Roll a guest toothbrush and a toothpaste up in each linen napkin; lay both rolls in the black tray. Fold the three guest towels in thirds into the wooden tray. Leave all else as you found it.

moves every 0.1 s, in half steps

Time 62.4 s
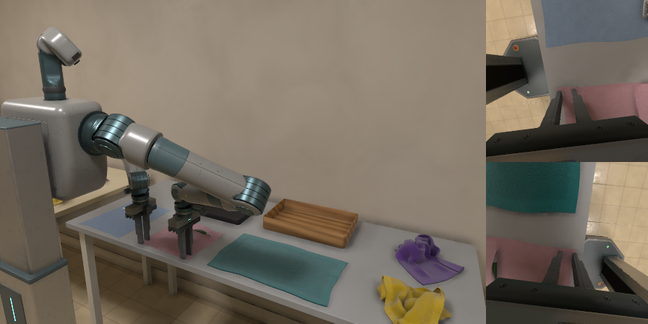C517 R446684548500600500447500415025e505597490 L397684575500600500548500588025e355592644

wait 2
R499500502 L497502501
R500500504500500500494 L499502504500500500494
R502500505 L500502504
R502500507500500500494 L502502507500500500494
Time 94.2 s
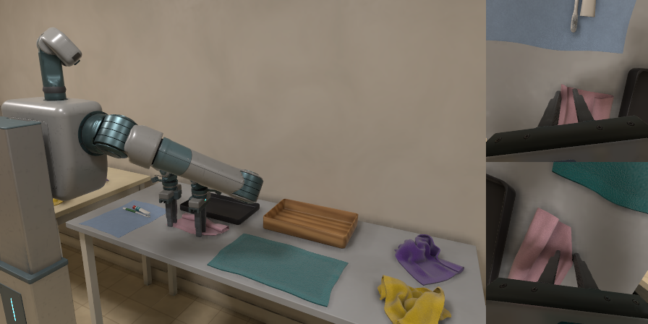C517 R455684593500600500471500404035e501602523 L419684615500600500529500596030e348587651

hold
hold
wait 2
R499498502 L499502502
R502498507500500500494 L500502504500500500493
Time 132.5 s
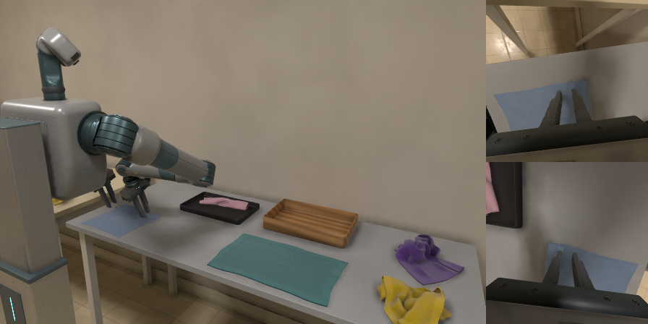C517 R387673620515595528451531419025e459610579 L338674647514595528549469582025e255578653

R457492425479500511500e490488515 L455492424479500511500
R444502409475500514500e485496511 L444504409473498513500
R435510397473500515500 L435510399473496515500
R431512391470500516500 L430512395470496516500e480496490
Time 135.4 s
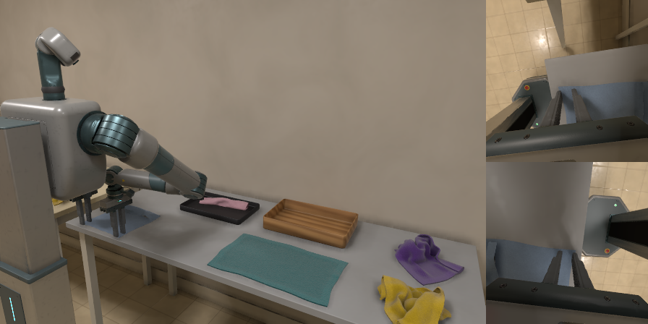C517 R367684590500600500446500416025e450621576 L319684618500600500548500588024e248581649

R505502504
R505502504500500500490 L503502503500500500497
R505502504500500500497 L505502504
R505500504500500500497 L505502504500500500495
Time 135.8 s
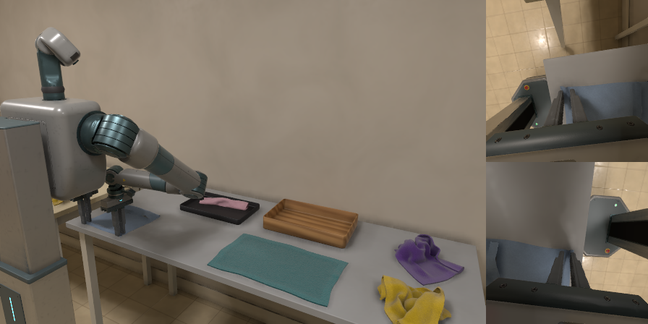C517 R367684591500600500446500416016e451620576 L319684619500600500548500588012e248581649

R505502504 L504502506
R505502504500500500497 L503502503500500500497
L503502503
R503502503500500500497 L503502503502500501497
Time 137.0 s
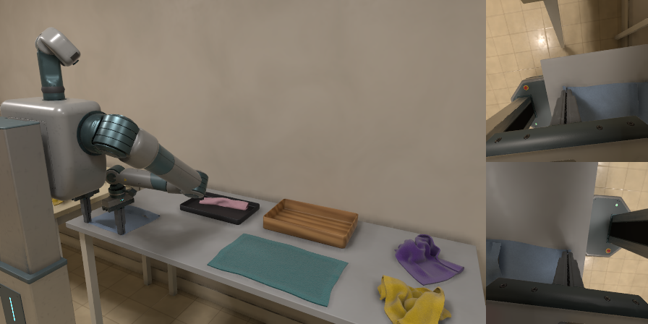C517 R368684592500600500446500416002e452620576 L320684620500600500548500588002e249581649

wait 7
R502488501 L502488501e504488506
R503472503 L503474503
R506452507 L506454507
R507438509 L507440509
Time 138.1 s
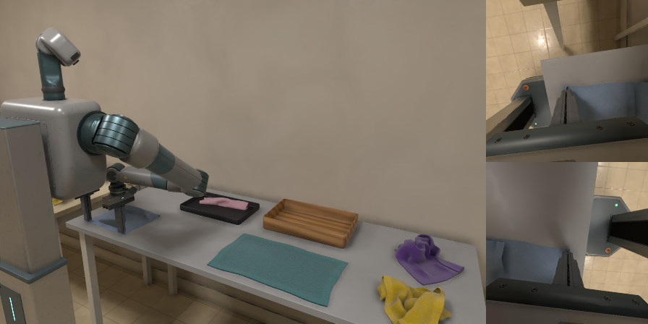C517 R369681593500600500446500416002e452618577 L320681621500600500548500588002e249579650

R510436513 L509436514
R512438518 L512438518
R515442523e513446531 L515440523
R518444526e517428539 L518442526
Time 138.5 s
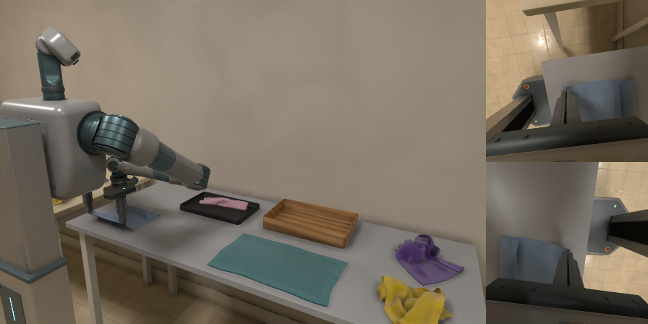C517 R370671596500600501446500416002e453612581 L322671624500600500548500588002e247573650

R522446532e518426535 L521444530
R523446535 L523446535
R526450538 L526450538
R528454539 L528454539e516466513
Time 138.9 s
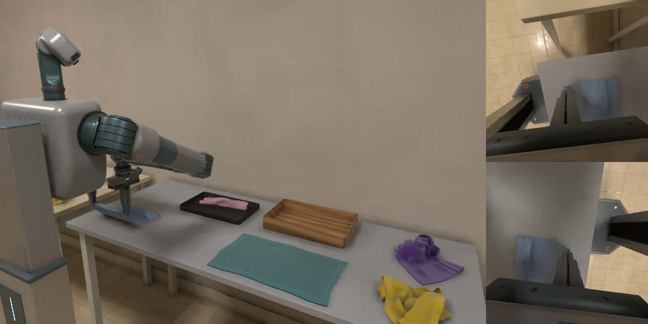C517 R374662602500600500446500416002e457602586 L325662630500600500548500588002e248568652

R529458541 L529458541e516468513
R529460546 L529460546e516466513
R532462549 L531460551
R534462554 L534462554
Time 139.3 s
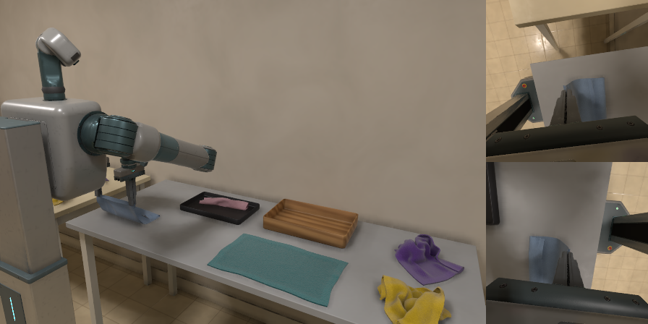C517 R378656609500600500446500416002e460596587 L330656637500600500548500588002e251562654

R537466558 L537466558
R539470560 L539470560
R540476561 L538476562
R539482560 L538482562
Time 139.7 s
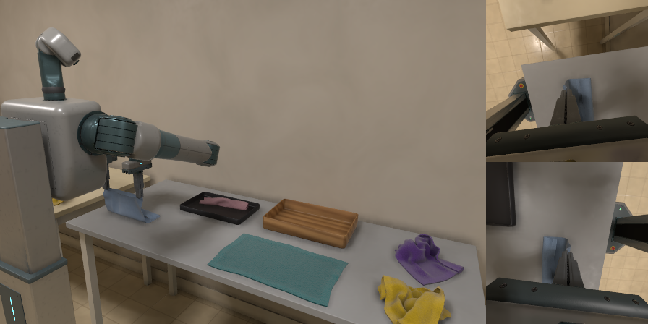C517 R384651619500600500446500416002e463590587 L336651647500600500548500588002e255559656

R538490562 L538490562
R538498562 L539498560e538490517
R540506563 L540506563
R540512561 L540512561
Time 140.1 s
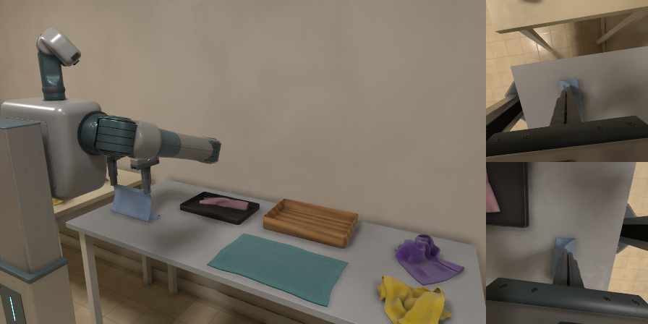C517 R390650630500600500446500416002e464587588 L342651657500600500548500588002e261558658

R540516561 L540516563
R539520560 L538520562
R539522560 L537522560
R539526560 L537524560
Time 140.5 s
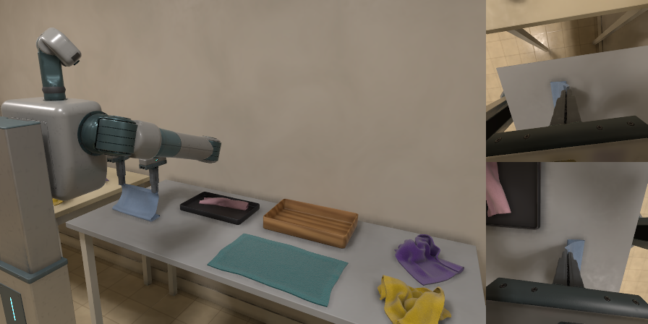C517 R396654640500600500446500416002e464587588 L348654668500600500548501588002e267560661

R539530560 L538528562
R539536560 L538536562
R540544563 L539544565
R539552565 L539550565
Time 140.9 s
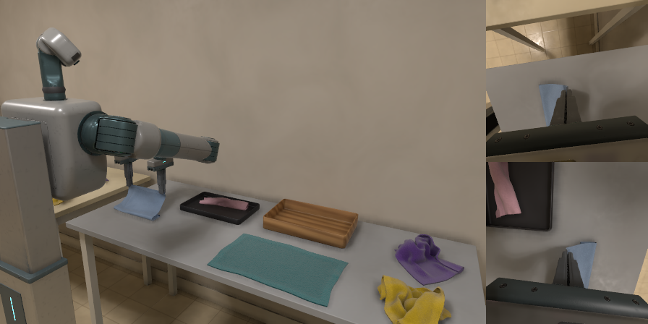C517 R402659650499600500446500416002e461588589 L354660678500600499548501588002e275563663

R538554562 L540552563e565530511
R534552554 L536550557
R528542543 L527542547
R521530530 L519532533
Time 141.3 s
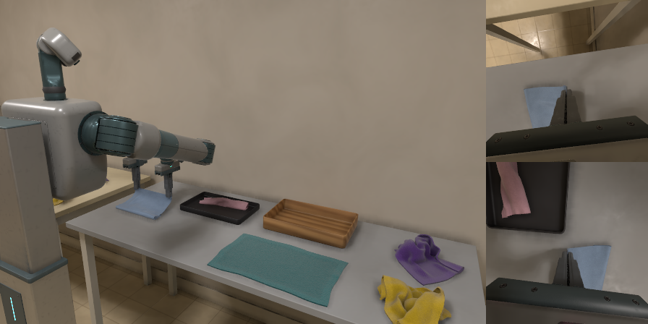C517 R408668660500600500446499416002e457591591 L359668688500600499548501588002e284568664

R512516518 L512518518
R506508507501500498500
hold
L501498498
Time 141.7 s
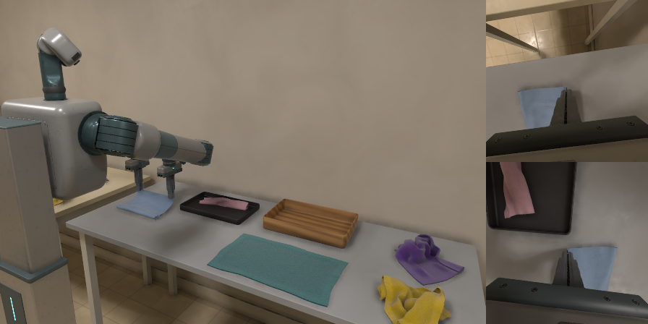C517 R409671663500600500446500416002e455591591 L361671691500600500548500588002e287569664

R501498496
hold
R501500496 L500500496
R500506496497500501500 L500506496497500501500
R498516493495500502500 L498514493495500502500
R496526490491500505500 L497524490491500505500
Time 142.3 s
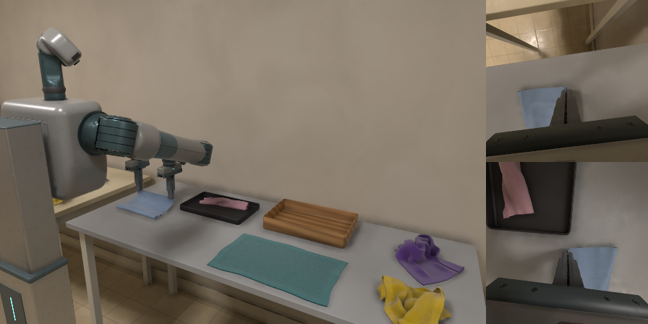C517 R409672662500600499446499416002e455592592 L361672690500600499548501588002e287570664

R494532487491500505500 L496532490491500507500
R495536485489500506500 L494536487489500506500
R494534487491500505500 L494534487491500505500
R496528488491500505500 L494528487492500503500
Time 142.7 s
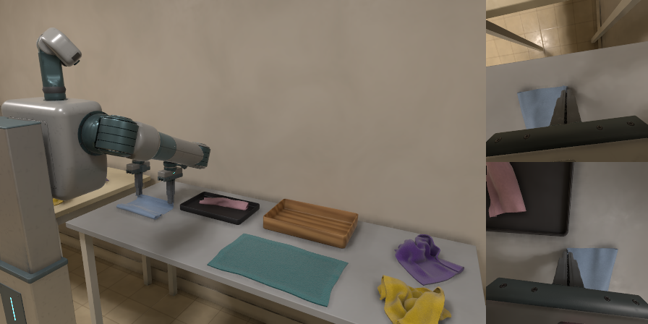C517 R408677661497600493446493416002e452595592 L360678689496600493548508587002e291574664

R497518490 L497518490
L498508493497500503500
hold
L499498497
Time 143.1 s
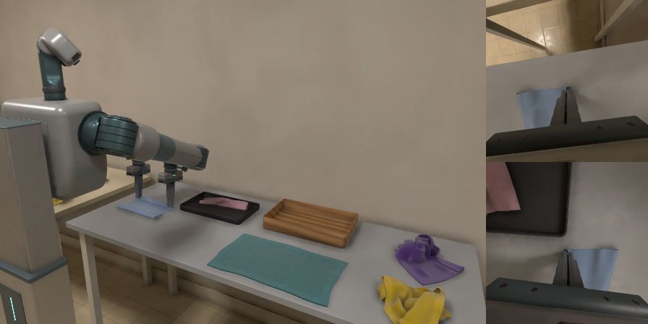C517 R408680660495599491446490416002e451596592 L360680688495599491548511587002e292576664

hold
hold
hold
R501498498500500500510 L501498498500500500510
R503498499 L502498501
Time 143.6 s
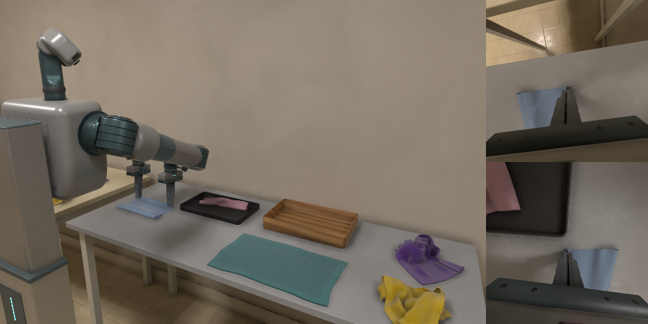C517 R408680660495599491446490416004e451596592 L359680688495599490548511587007e292576664

R502498501
R502494501500500500504 L504494501500500500504
R506480500 L504480501
R510460497500500500504 L504462501500500500504
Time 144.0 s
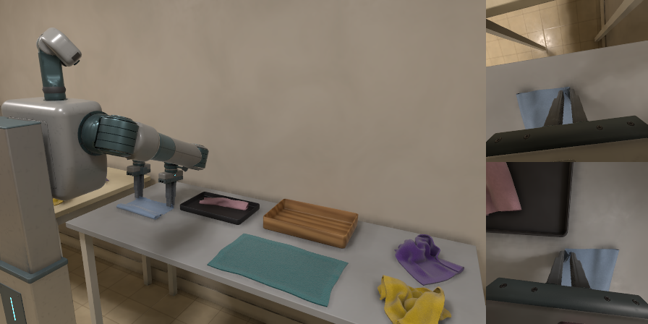C517 R408679660495599491446490416016e450596592 L360680689495599490548511587016e292576664

R516444493 L502450501
R520440488 L501448496502500501507
R523452479 L503460486
R527470470503500499504 L507476472503500499507
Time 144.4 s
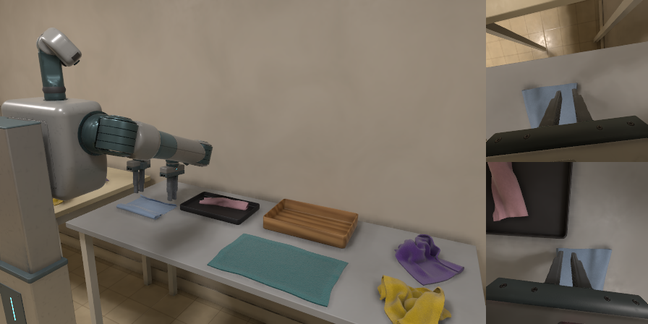C517 R411671660495599491446490416020e455591591 L360672689495599491548510587027e291571665

R531484454 L511492451503500499500
R532490442505500498500 L515500429505500498507
R532492429505500498500 L522502407506502496500e496496500
R534494419506500496503 L524502391506502496507
